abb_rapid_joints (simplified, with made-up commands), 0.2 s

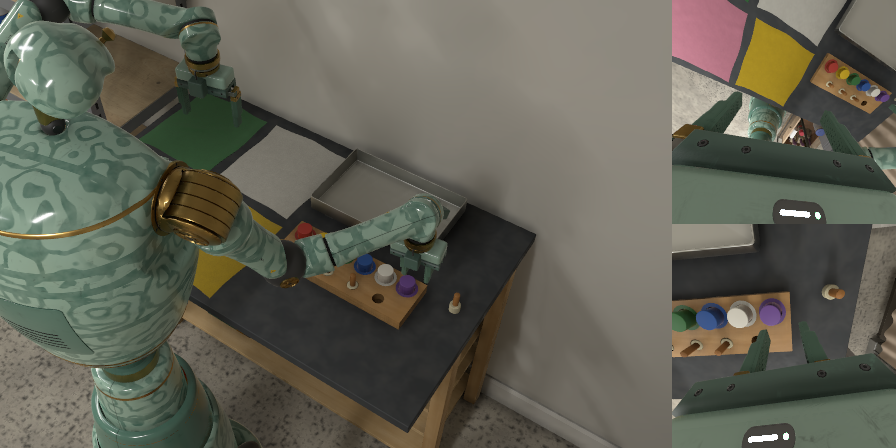R joints 25 7 50 84 126 125 89, 368 -528 115, 10 -1 -100, -8 -100 0, 41. L joints 109 4 -103 88 -100 95 -129, 410 -39 390, 0 0 -100, 0 -100 0, 110. Torso joints 493. Base. Camera -640 -722 1413, 62 24 -75, 36 -93 0
T_ROB_R: MoveAbsJ [25.0,7.0,50.4,84.4,126.4,125.2,88.6], v10, fine, tool0;
T_ROB_R: g_MoveTo 41.5;
T_ROB_L: MoveAbsJ [109.3,4.4,-103.2,87.9,-100.3,94.9,-128.6], v10, fine, tool0;
T_ROB_L: g_MoveTo 110.0;
Set_torso [493.3];
Set_base [0.0,0.0,0.0];

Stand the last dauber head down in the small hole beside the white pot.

T_ROB_R: MoveAbsJ [29.7,11.2,55.8,76.0,129.2,116.6,96.1], v300, fine, tool0;
T_ROB_L: MoveAbsJ [109.3,4.3,-103.3,87.9,-100.3,94.9,-128.6], v10, fine, tool0;
Set_base [-0.2,0.0,0.0];
